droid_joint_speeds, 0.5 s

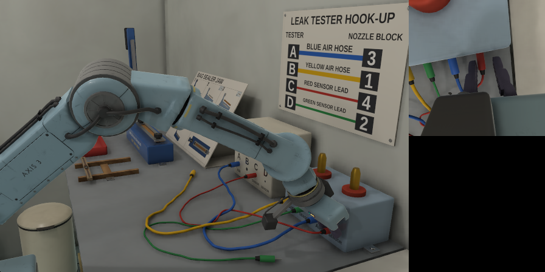R joints 28 44 19 77 -15 34 -22, 742 -185 51, 55 0 -84, 0 -100 0, 26. Torso joints 353. Base. Camera 251 -716 432, 38 89 -27, 92 -39 0

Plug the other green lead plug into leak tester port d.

[-0.10, -0.43, -0.21, 0.51, 0.07, -0.16, 0.40, 0.64, 0.000, 0.000, 0.000, 0.000]
